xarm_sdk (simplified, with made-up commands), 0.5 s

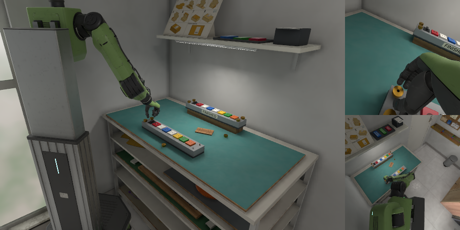R 310 -354 911, 13 18 -98, 76 -65 -2, 29, tips 15 25 124, 24 69 126, 7 69 125, -10 40 66. Base. Camera -959 -710 1483, 90 15 -40, 17 -98 1
arm.set_servo_cartesian([310.1, -354.2, 911.2, -178.7, -12.6, 49.0])
arm.set_gripper_position(256)
arm.move_thumb(15.2, 24.8, 124.1)
arm.move_index(24.0, 68.7, 125.7)
arm.move_middle(6.7, 68.8, 125.4)
arm.move_ring(-9.9, 40.5, 66.1)
base.move(0.0, 0.0, 0.0)

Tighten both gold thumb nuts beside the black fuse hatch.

arm.set_servo_cartesian([299.6, -344.0, 911.6, -180.5, -6.1, 60.8])
arm.set_gripper_position(258)
arm.move_thumb(14.9, 24.9, 123.8)
arm.move_index(24.0, 68.6, 125.7)
arm.move_middle(6.4, 68.9, 125.5)
arm.move_ring(-9.9, 40.4, 66.2)
